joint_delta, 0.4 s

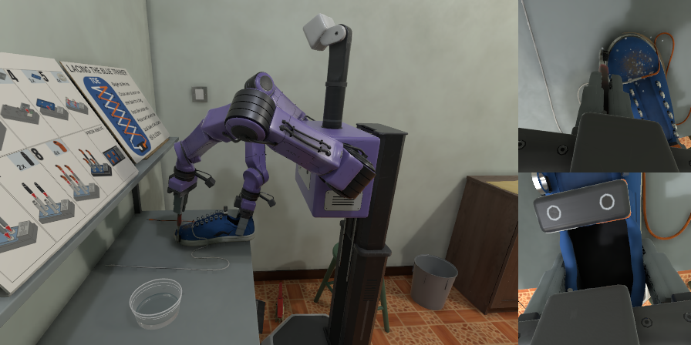R joints 137 -7 38 131 -95 -32 135, 349 -45 44, 29 3 -96, 8 -100 -1, 73. L joints 124 15 49 93 -47 -58 55, 548 36 157, 22 -12 -97, -37 -93 3, 9. Torso joints 739. Base. Camera 321 885 567, -4 -95 -31, -100 4 2

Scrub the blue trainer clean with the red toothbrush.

R489496494492496504489490 L424469580415469420172491 T499 B500500500
